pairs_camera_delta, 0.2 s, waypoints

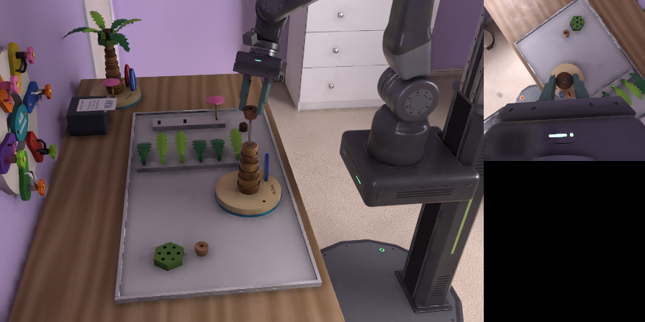R 22 -123 1181, -21 97 12, -92 -24 31, 33. Base. Camera 838, 2 -82 -57

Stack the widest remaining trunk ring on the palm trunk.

position x=+0 y=+9 z=+7 rotation rx=-0.4 ry=+0.7 rz=+0.2 grip=-32 | base forward=-1 left=+0 turn_left=+0.0
